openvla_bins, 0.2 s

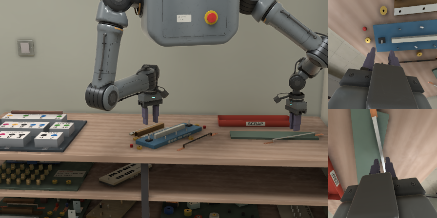R 579 81 2131, 2 96 27, 30 25 -92, 20. L -57 49 2062, 0 96 27, 83 -15 54, 40. Base. Camera 713, -1 -96 -27

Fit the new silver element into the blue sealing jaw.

127 139 131 129 131 122 53 128 128 128 128 128 128 108 128 128 128
